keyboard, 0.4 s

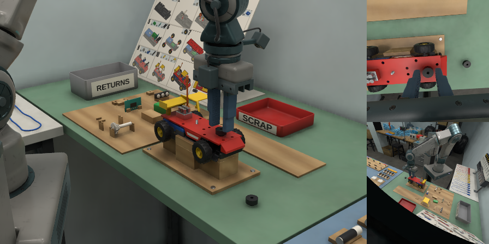R 67 368 871, -1 100 0, 63 0 -78, 27. Base. Camera 476, 0 39 92, 100 1 0

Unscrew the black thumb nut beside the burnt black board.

> d1 f10 x27
